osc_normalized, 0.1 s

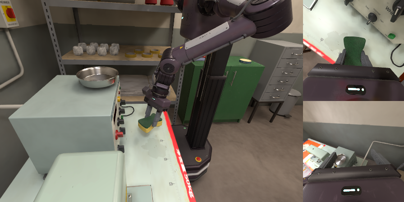R 488 72 632, 75 53 -40, 54 -84 -11, 110. L 355 411 85, 26 17 -95, 56 -83 0, 43. Camera 427 937 503, -12 -85 -51, -99 11 5

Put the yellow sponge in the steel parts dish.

[0.000, 0.000, 0.000, 0.000, 0.000, 0.000, -1.00, 0.008, -0.010, 0.108, 0.010, -0.009, -0.024, 0.25]
